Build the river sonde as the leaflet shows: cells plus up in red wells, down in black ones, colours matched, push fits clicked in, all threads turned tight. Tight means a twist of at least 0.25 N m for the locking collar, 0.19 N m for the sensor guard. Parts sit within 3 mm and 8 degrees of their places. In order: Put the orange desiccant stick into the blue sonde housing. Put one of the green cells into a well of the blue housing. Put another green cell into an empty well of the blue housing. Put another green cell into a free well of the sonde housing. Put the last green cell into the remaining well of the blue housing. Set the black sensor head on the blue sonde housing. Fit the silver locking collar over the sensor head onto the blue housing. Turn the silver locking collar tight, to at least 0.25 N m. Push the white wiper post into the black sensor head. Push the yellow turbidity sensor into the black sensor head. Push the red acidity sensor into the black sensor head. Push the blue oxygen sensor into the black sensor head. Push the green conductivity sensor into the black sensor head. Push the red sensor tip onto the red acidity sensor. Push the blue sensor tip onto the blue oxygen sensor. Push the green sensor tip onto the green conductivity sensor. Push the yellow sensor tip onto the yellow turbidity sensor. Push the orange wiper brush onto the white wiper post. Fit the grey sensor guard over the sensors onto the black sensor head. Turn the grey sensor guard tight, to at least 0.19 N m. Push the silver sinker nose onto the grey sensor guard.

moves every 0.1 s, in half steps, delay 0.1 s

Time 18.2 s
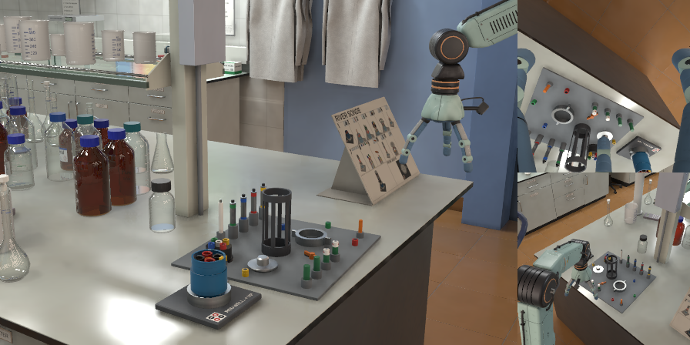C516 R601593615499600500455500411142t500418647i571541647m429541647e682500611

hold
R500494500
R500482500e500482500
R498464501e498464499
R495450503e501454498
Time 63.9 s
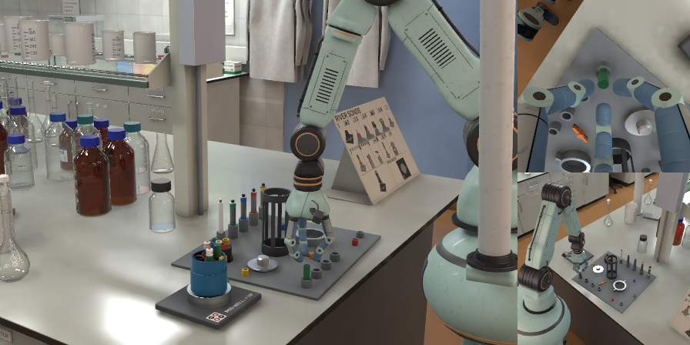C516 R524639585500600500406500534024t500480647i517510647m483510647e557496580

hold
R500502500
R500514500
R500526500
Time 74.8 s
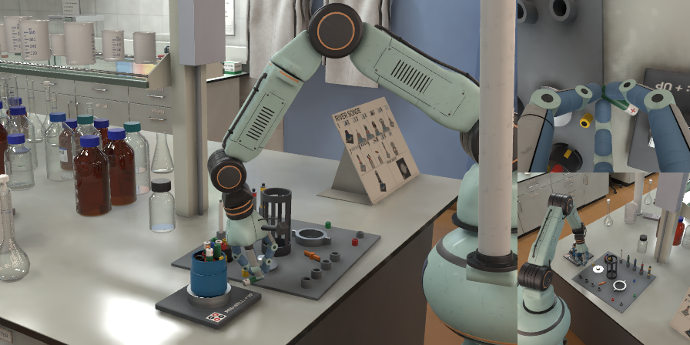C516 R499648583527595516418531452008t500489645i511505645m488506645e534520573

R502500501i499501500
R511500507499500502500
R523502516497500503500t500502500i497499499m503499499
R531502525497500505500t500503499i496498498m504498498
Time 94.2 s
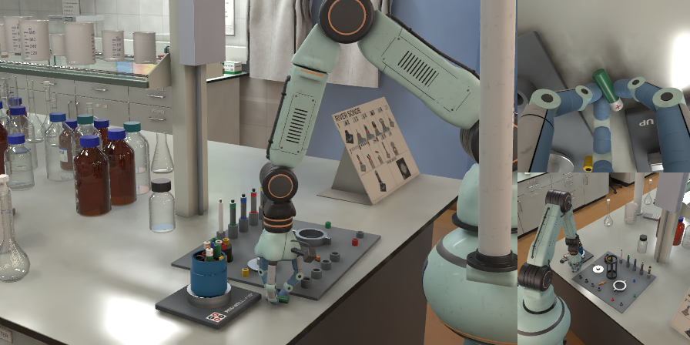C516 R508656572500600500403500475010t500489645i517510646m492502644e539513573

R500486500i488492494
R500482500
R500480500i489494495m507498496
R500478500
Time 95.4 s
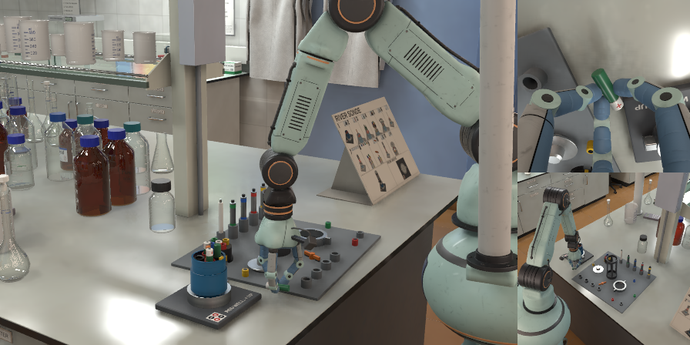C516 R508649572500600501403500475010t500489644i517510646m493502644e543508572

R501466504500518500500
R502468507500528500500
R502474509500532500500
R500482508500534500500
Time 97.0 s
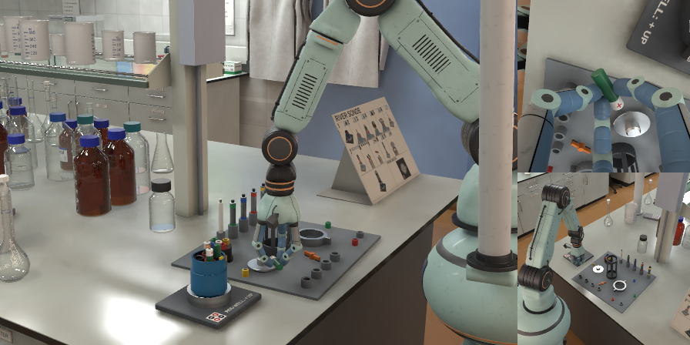C516 R509639579500600500426500567010t500489644i518509646m493502644e551501576

R502504509500536500500i489494495m507498497
R502506509500536500500
R500508508500536500500
R500508508502534501500
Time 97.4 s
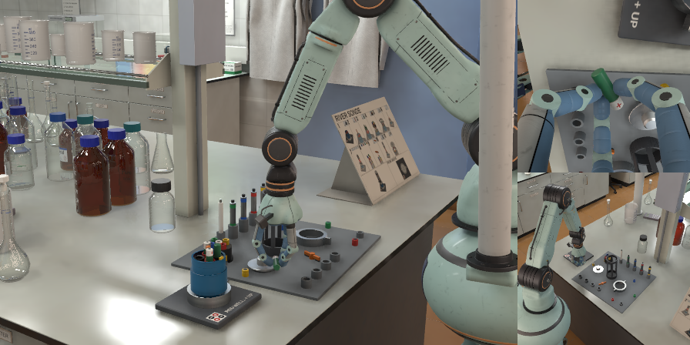C516 R509640581500600500447500585009t500489644i517510646m493501644e550501577

R502512509502534501500
R502516507500534500500
R502520507500534500500
R500526508500530500500
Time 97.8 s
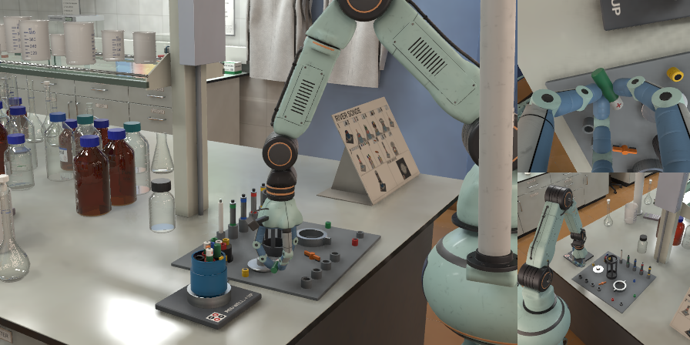C516 R510643582500600500470500595009t500489644i517509646m493501644e548503578

R500536506500524500500
R501540504500516500500
R501536502
R500526500
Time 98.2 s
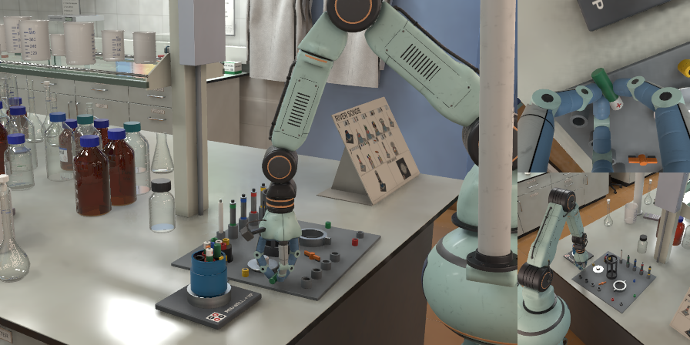C516 R510651584500600500486500599009t500489644i517509646m493501644e544508580

R500516500
R500512500m507500496
hold
hold
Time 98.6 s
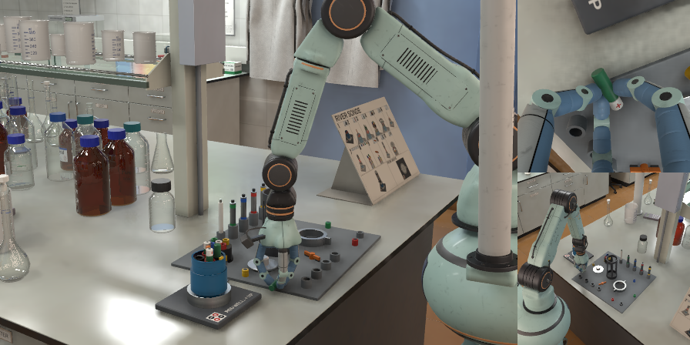C516 R509654584500600500486500599009t500489645i517509646m493501644e541511580

Rt500503499i492495497m506500498
Rt500501499i497498499m502500499
Rt500499500i501500500m499500500
Rt500497500i503502500m497502500
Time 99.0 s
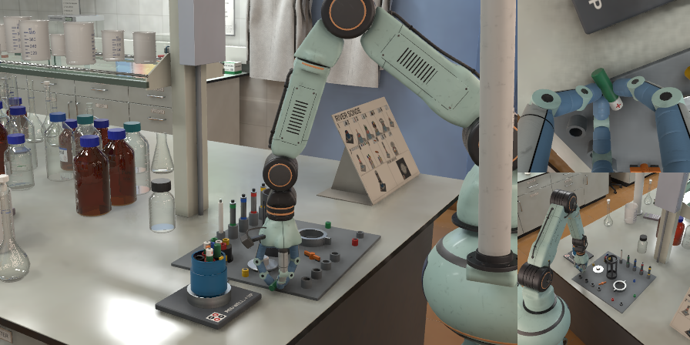C516 R510654584500600500486500599010t500489645i517509646m492501644e541511580

Rt500495500i505503500m496503500
Rt500486501i511507501m485512502
Rt500484501i513508501m483514502
Rt500490501i513508501m489509502
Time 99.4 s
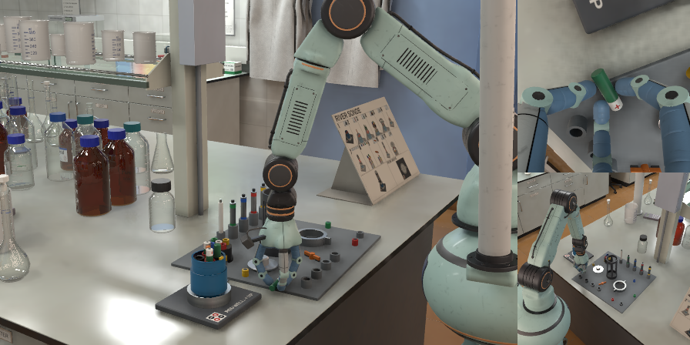C516 R510654584500600500486500599027t500479645i521512645m483507645e541511580

Rt500497501i511507501
Ri509505502m500500501
hold
Ri505503502
Ri504503502m500501501
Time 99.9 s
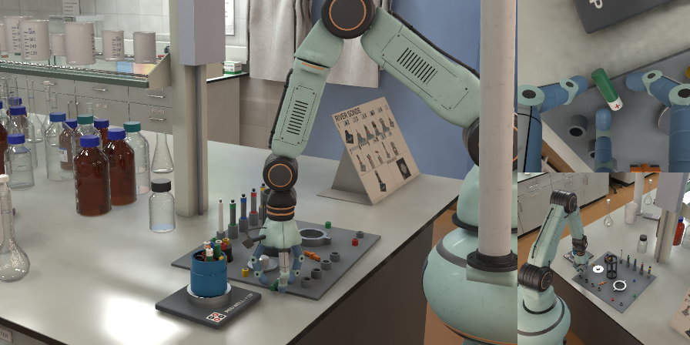C516 R510654584500600500486500599044t500473646i531517646m476513646e541511580

Ri503502502
hold
Ri502502502
hold
Ri501501501
R500502500i501501501
R500492500
R500478500
R500464500i497498500
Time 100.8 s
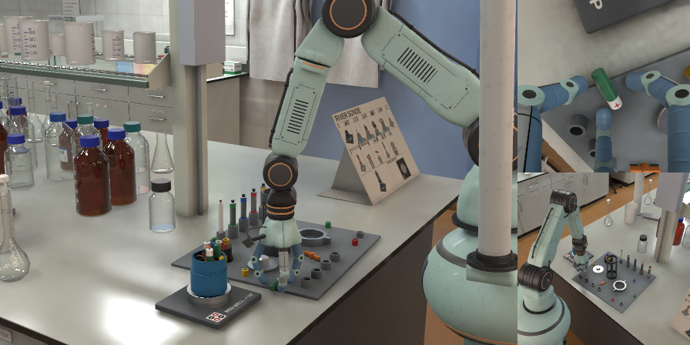C516 R510653584500600500486500599044t500473647i530518647m476514647e542511580

R500458500i493496499
R500462500
R500472500
R500484500
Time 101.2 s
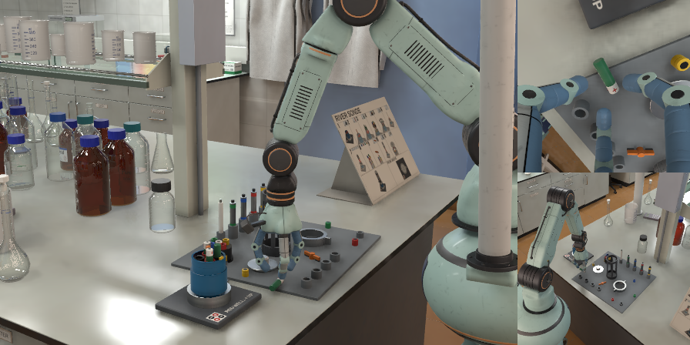C516 R510645584500600500486500599041t500473647i526515647m476514647e547505579

Ri499499500
hold
hold
R500496500501498498500t500505500i495497500m505497499
R499492498502492499500
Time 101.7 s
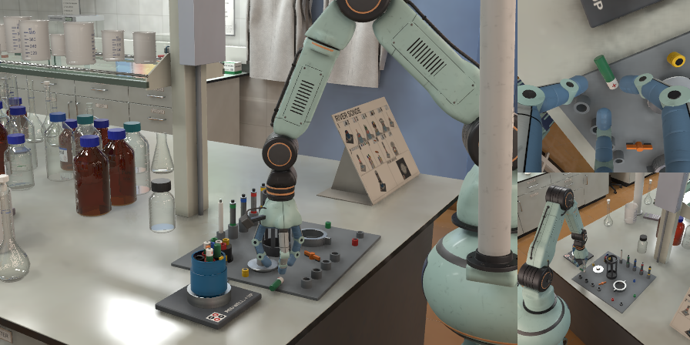C516 R510643584500600500486500599039t500473647i524514647m476514647e548504579

R499494498505484497500t500501500i498499499m502498499
R499498498507478496500t500504499i494497498m506496498
R497500497507472496500t500501500i499500500m499500500
R497500495507470496500t500504499i496497499m503498499
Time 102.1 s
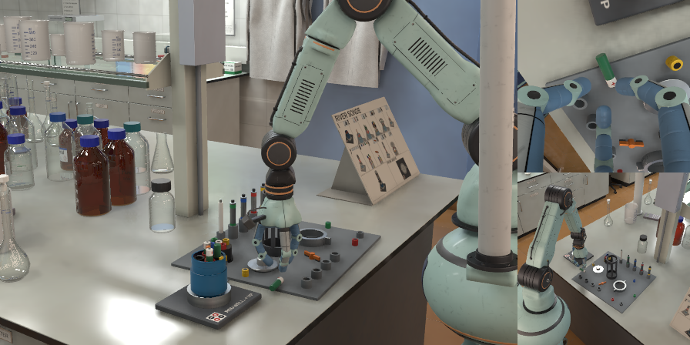C516 R509642583502600504475497597029t500477646i519511646m481511646e548503577

R497500495508470494500t500500501i502501501m499501501
R497500495508472494500
R497500495506472493500
R497500497506470493500t500499500
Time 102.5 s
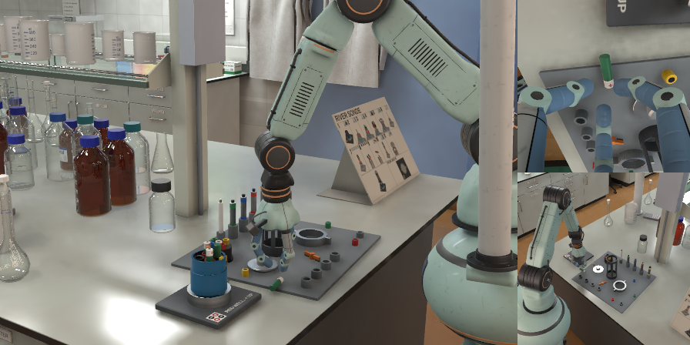C516 R509642582505599510454493589027t500479647i518511646m481511646e547504575

R497500497506470491500
R497500495506472491500
R497500495506472491500
R499500496506470491500
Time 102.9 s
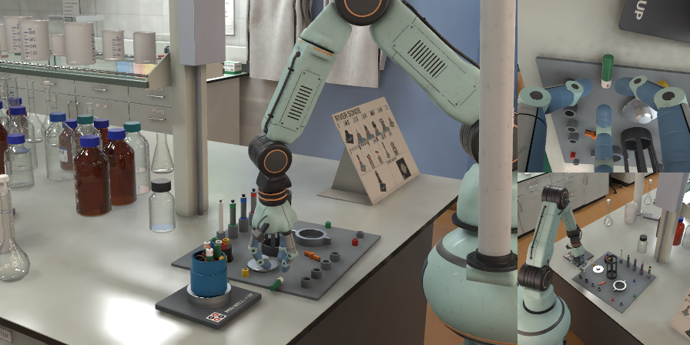C516 R508642582508598516436493576028t500478647i519511647m481511646e546505572

R499500496506470491500
R497502495504472491500
R497502495505472489500
R497500497505472489500
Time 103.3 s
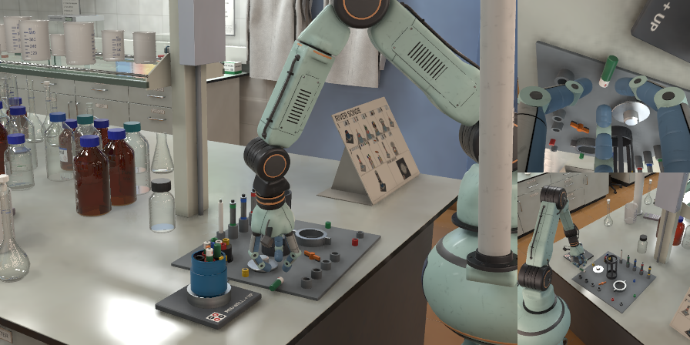C516 R508642581510597522420494560028t500478647i519511647m481511646e544506569

R497500497505472489500
R497500495505472489500
R497500495505472489500
R497500495504472486500
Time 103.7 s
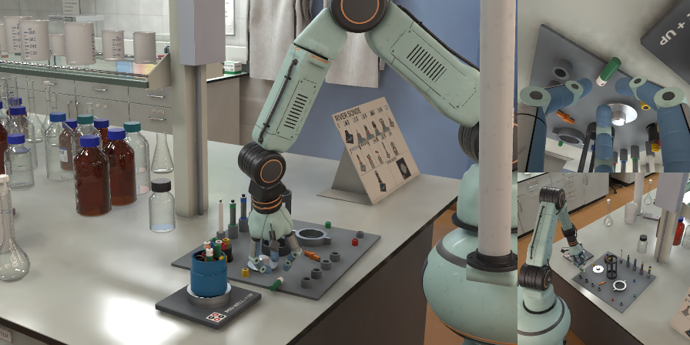C516 R507642580513595528409500541028t500478647i519511647m481511646e543508567

R499500496504474486500
R497500497504474486500
R497502497504472486500
R497502495504472486500
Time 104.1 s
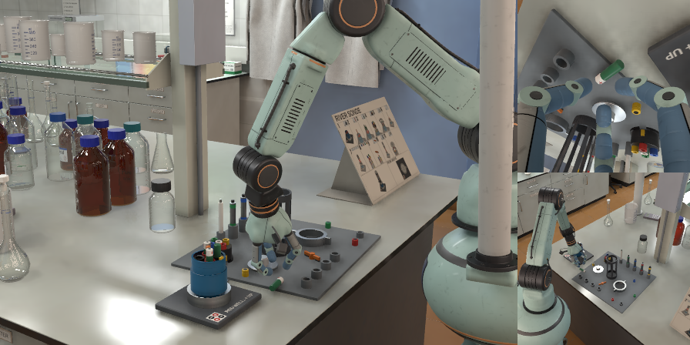C516 R507642580516593534403508522028t500478647i519511647m481511646e541510564

R497500495504474486500
R497500495504474485500
R499500498504474485500
R499500498502474484500
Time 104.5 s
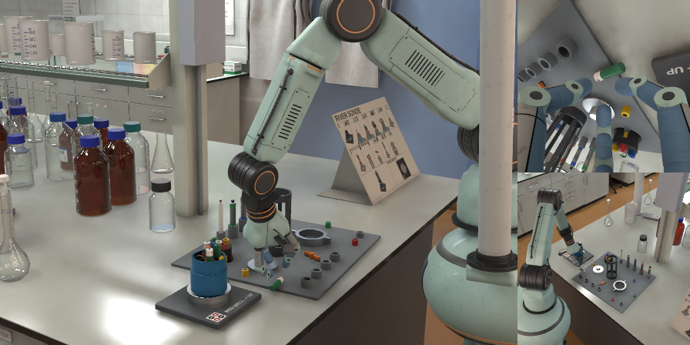C516 R506642579518590540402519502028t500478647i519511647m481511646e539512562

R497500495502474484500
R497502495503474482500
R497502495503474482500
R497500495502476484500
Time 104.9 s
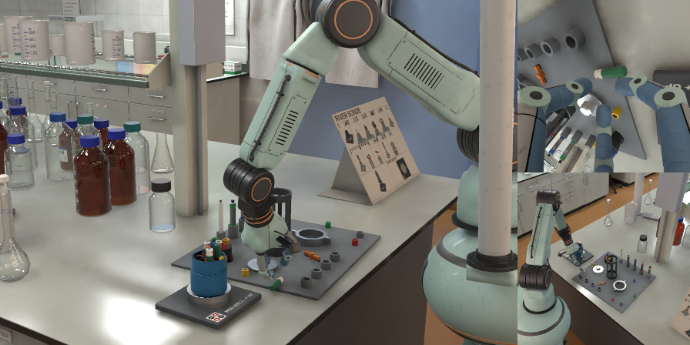C516 R506642578520587546406531483028t500478647i519511647m481511646e538514559

R499500498503476482500
R497500497501476482500
R497502495501474482500
R499502496501476480500
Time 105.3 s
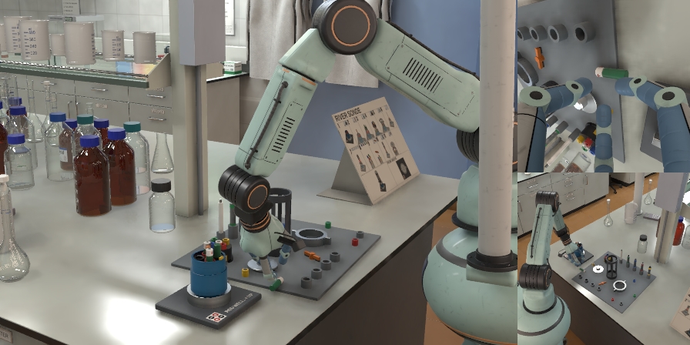C516 R505642578523583551416543467028t500478647i519511647m481511646e536517557

R497500495501476480500
R497500497501476480500
R499502498501476480500
R497500495501478482500
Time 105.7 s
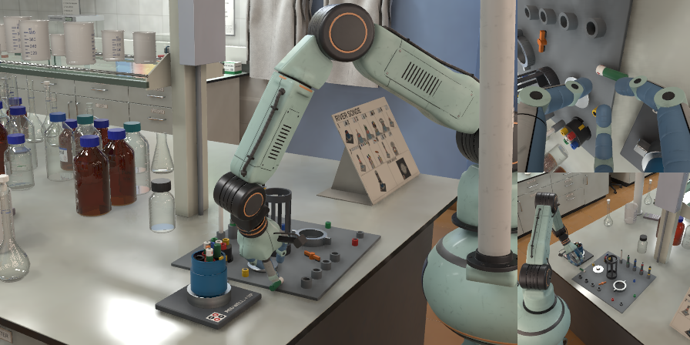C516 R505642577525579556431555453028t500478647i519511647m481511646e534520554

R497500495501478480500
R497502495501478480500
R497502497500478477500
R499500498500480477500
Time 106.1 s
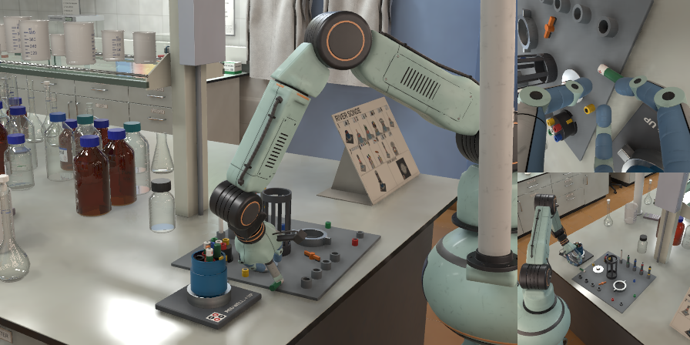C516 R505642576527575561449565443028t500478647i519511647m481511646e533523552

R499502496501482480500
R499504496500484484500
R499512498499490489500
R498518499500494494500
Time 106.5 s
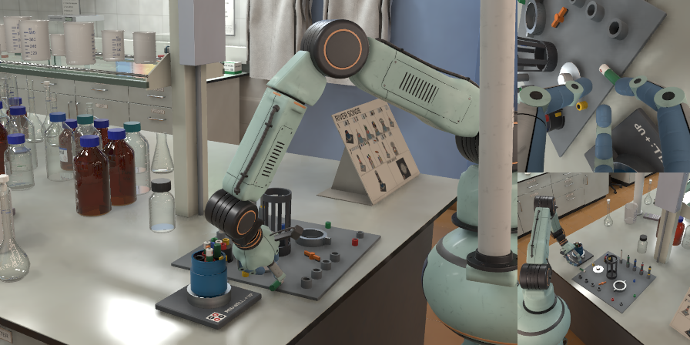C516 R504643575529570565468571437028t500478647i519511647m481511646e531526549

R500514500
R500506500
hold
hold
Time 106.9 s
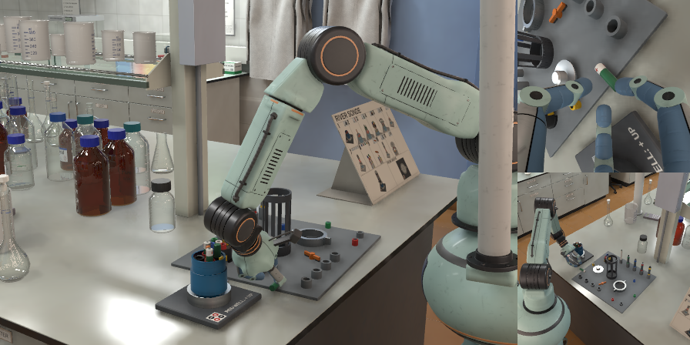C516 R504645575529569566472572437028t500478647i519511647m481511646e530529549

R503508505498500501500
R506518510497500503500
R507522512497502503500
R507520512496502501500
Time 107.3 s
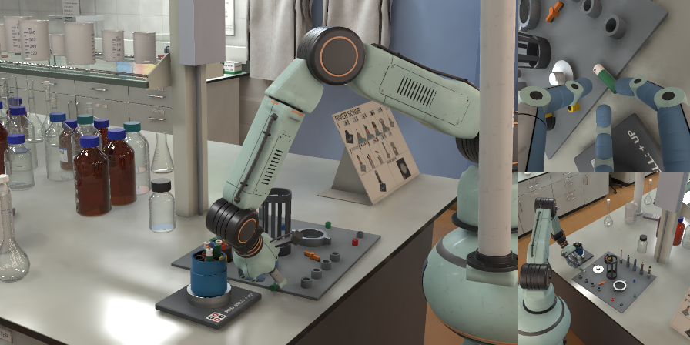C516 R505647576529571565471571436028t500478647i519511647m481511646e530529550

R505518512
R504516509
R504514507
R504512507t500505500i496497500m504498500
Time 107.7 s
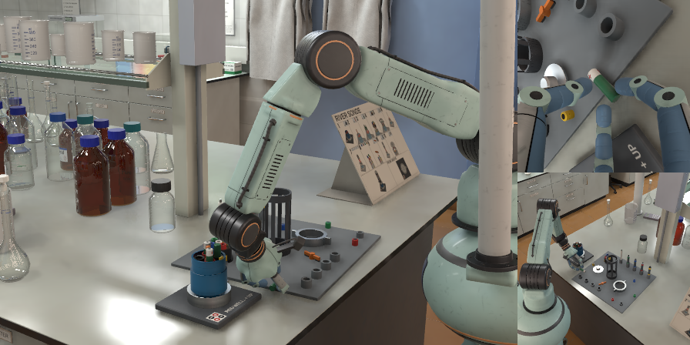C516 R506651579529572563470570435028t500478647i519511647m481511646e529531551

R503508505
R499506502t500505500i495497500m504497500
R500506500t500505500i495498500m504497500
R500504500t500505500i495498500m504497500
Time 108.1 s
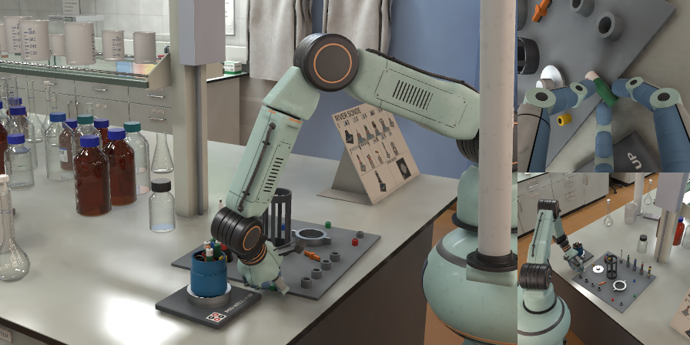C516 R506653580529572563470569435020t500482647i516509647m485509647e528533552

R500504500t500503498i496498498m503498498
R500504500t500504497i493496496m507496496
Rt500507495i489494493m511495493
Rt500508496i488495493m513495493
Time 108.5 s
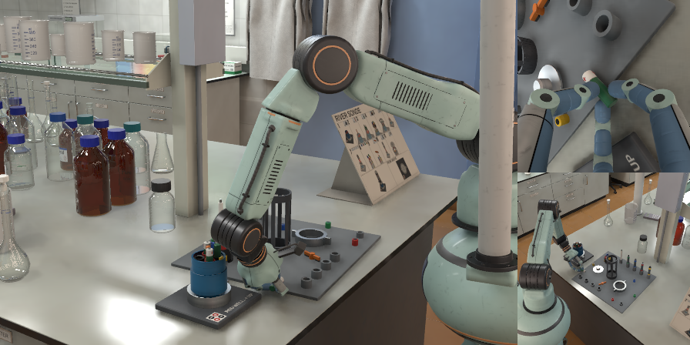C516 R506654580529572563470570435013t500487646i513506646m486506646e528533552

hold
Rt500506498
Ri488495494
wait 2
R500490500
R500480500
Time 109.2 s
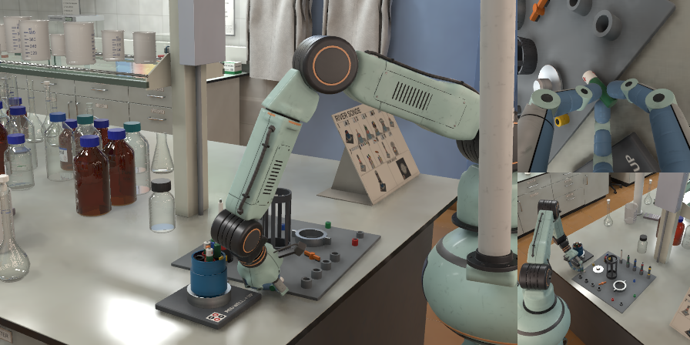C516 R506654580529572563470570435010t500489645i512506646m487506645e528533552

R500472500t500504498i487496493m513496494
R500470500
R498468499
R500470500
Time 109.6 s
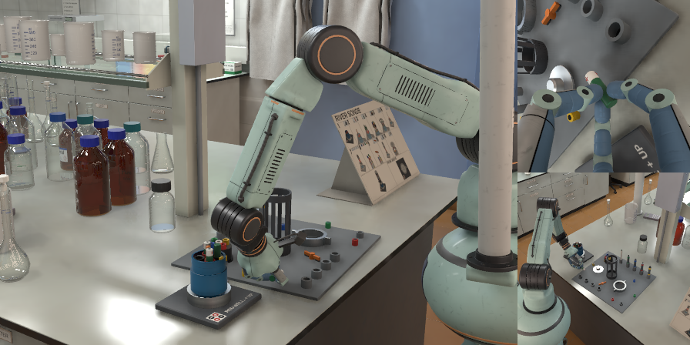C516 R506648580529572563470569435009t500490644i512506645m487506645e530529552

R500472500i486497493m514496493
R500476500
R500486500
hold
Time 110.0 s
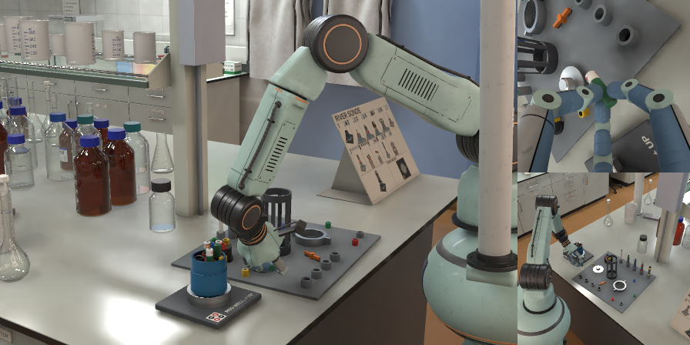C516 R506642580529572563470569435009t500490644i512506645m487506645e532524553

hold
R500484500
R500468500498500501500t500503499
R504466501492498500500
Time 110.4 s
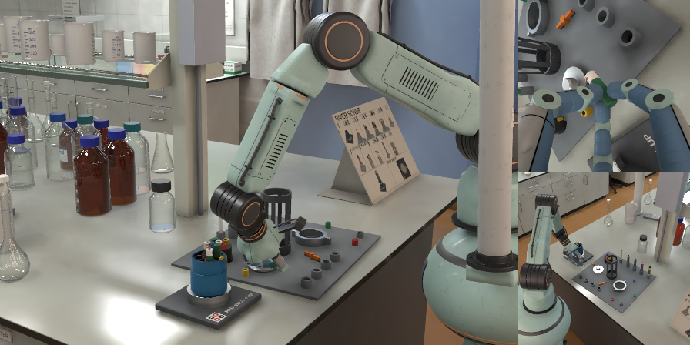C516 R506640580529572563470569434009t500490644i512506645m487506645e533523553

R507474504485496500500t500502499m515497493
R509484506477496500500
R513494507471496499500i485497493
R513498507469494500500
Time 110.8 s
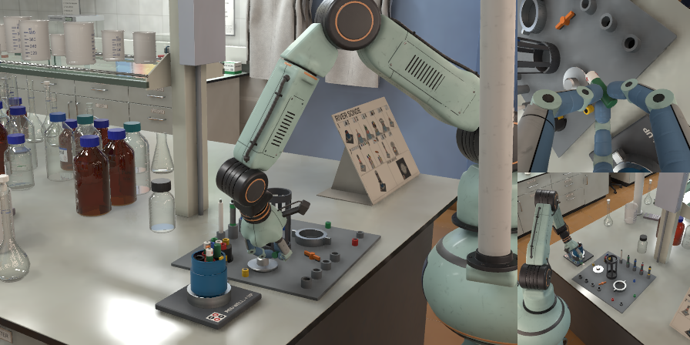C516 R508635580527580554472560425009t500490644i512506645m487506645e538515557

R513498507467492502500i485497492m515496492
R514498508467492502500
R514498508469494500500
R514500508468494502500
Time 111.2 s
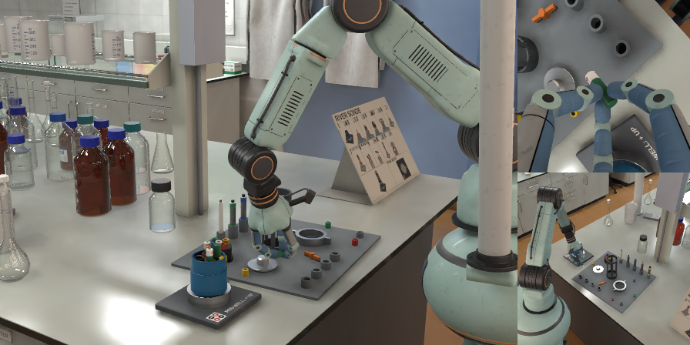C516 R511636581524591535476540412009t500490644i512506645m487506645e543508564

R514500508468492504500
R514498508468492502500t500501499
R514498508468492502500i485498492m515497492
R514500508468494504500m515497493
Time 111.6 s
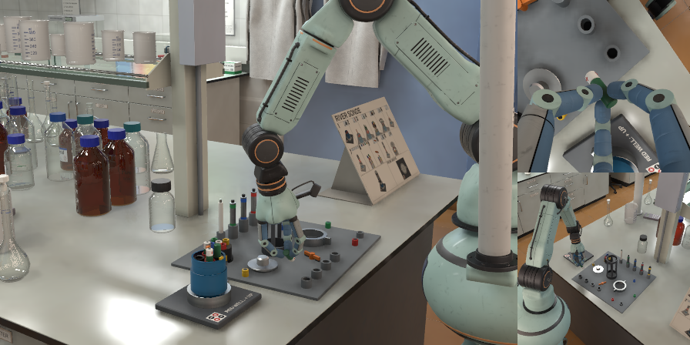C516 R514636582521597514481518403009t500490644i512506645m487506645e547503572

R513500507467494506500i485498493
R514500508469492506500t500501500
R514500510469490506500
R514500508469492506500i484497492m516497492
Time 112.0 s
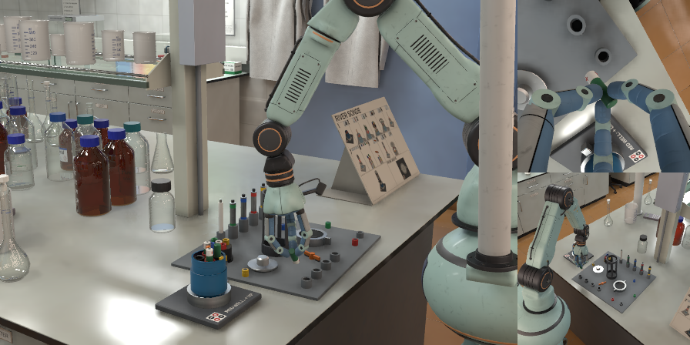C516 R517636584517598492487495401009t500490644i512506645m487506645e551501580

R513500507469492506500
R513500507469492508500
R513500507469492508500m515497492
R514500508469492508500i484498492
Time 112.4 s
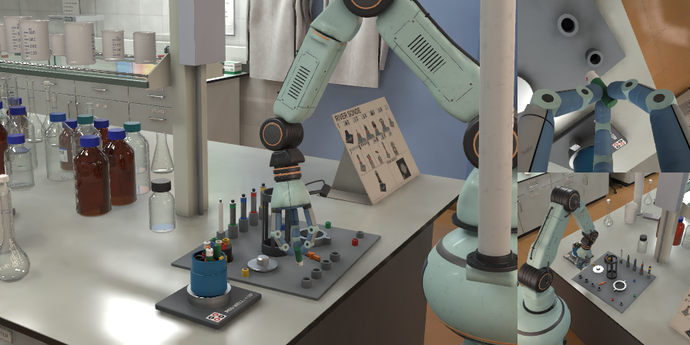C516 R519636585513595471493472404009t500490644i512506645m487506645e553502588

R514500508470492511500
R514502508470492511500
R514502508470492511500
R511504507473494509500
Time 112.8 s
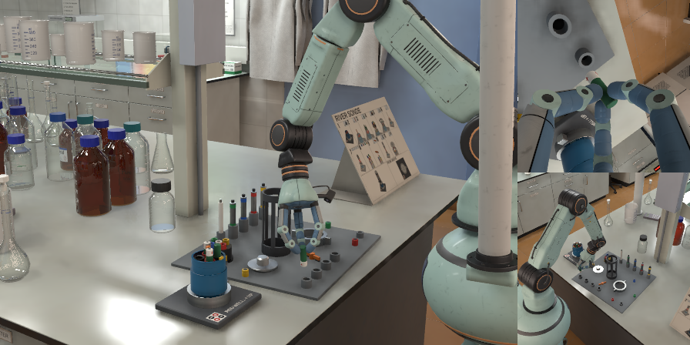C516 R522636586509587451502451413009t500490644i512506645m487506645e554505596

R509508506479496509500
R507520504486498505500t500500501
R504526501493498502500m516498492
R502518501
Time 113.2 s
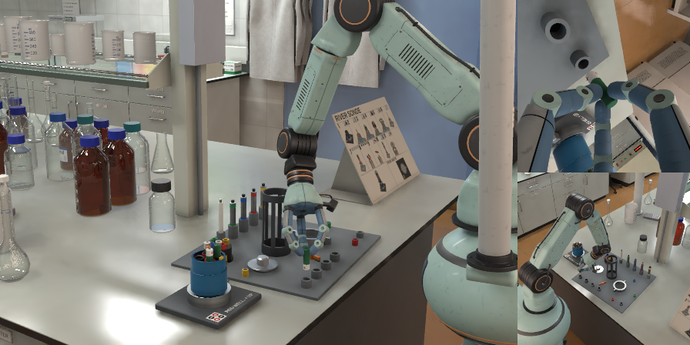C516 R524638587506580440507440420009t500490645i512506645m487506645e552510604

R500506500t500500499
Ri485498492
hold
hold
